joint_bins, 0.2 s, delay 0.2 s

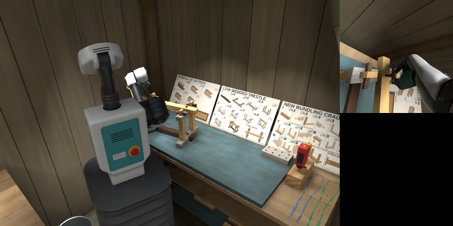R joints 46 8 92 -10 -94 -18, 597 -355 303, 6 -41 -91, 100 3 5, 2, tips 15 36 124, 16 61 125, 6 44 64, -10 43 56, -22 41 51. Torso joints 421. Base. Camera -876 151 960, 81 -36 -47, -44 -90 -7

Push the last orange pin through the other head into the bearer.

126 128 128 128 130 129 0 128 128 128 128 128 128 128 128 128 128 128 128 128 128 128 128 128 128 128
